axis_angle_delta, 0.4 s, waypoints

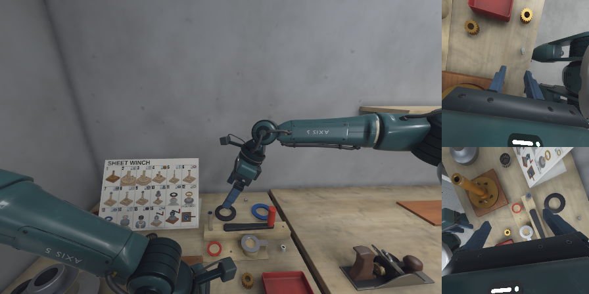R 474 -168 265, 19 39 -90, 90 -44 0, 110. L 260 -60 112, -12 -37 -92, -96 27 2, 38. Base. Head -18 19. Camera 118 -28 543, 90 -28 -33, -30 -95 0

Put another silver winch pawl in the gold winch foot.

left position: -1.3 -2.0 0.0; rotation: 0.03 -0.01 -1.00 17.8
base: 0.0 0.0 0.0
